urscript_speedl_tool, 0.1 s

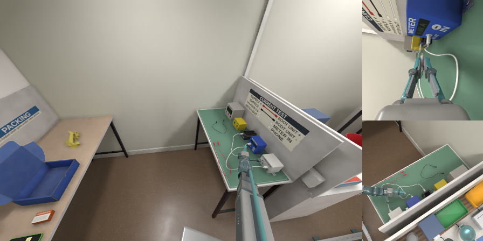R 527 806 635, 43 15 89, 16 96 -24, 7. Base. Camera 877, 0 63 78, 100 0 0

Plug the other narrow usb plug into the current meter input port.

speedl(in_tool([0.054, 0.064, 0.018, 0.32, 0.15, 0.54]), a=5)
rq_move(254)
set_base([0.000, 0.000, 0.00])
